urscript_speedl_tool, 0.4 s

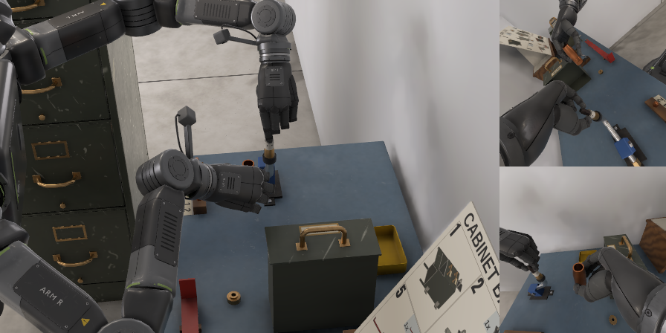R -31 954 1128, 12 70 71, 98 0 -17, 20, tips 16 29 124, 21 64 125, 4 64 125, -12 59 122, -28 61 110. L 8 976 1303, 0 100 0, -1 0 100, 9, tips 15 -30 124, 15 -64 125, 6 -44 74, -10 -40 66, -22 -39 60. Base. Camera 1185, -2 63 77, 100 3 0

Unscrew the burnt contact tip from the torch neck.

speedl(in_tool([-0.002, 0.001, -0.002, 0.00, 0.00, 0.00]), a=5) # right
rq_move(242) # right
set_thumb([0.000, 0.000, 0.000]) # right
set_index([0.000, 0.000, 0.000]) # right
set_middle([0.000, 0.000, 0.000]) # right
set_ring([0.000, 0.000, 0.000]) # right
set_little([0.000, 0.000, 0.000]) # right
speedl(in_tool([0.000, -0.003, -0.001, 0.00, 0.01, 1.08]), a=5) # left
rq_move(232) # left
set_thumb([0.000, 0.000, 0.000]) # left
set_index([0.000, 0.000, 0.000]) # left
set_middle([0.000, 0.000, 0.000]) # left
set_ring([0.000, 0.000, 0.000]) # left
set_little([0.000, 0.000, 0.000]) # left
set_base([0.000, 0.000, 0.000])
